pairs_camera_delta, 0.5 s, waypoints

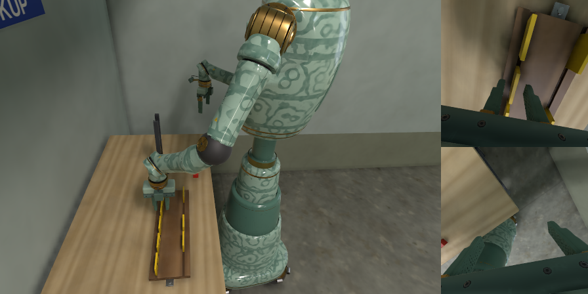R -90 -225 1402, -5 82 58, 28 -54 79, 110. L -229 231 983, -5 82 57, 99 -3 13, 33. Base. Camera 1574, 5 -82 -58

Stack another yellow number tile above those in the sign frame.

R: position x=+0 y=+0 z=+0 | L: position x=+0 y=+0 z=+0 rotation rx=+0.0 ry=-0.1 rz=+0.1 grip=-27 | base forward=+0 left=+0 turn_left=+0.0
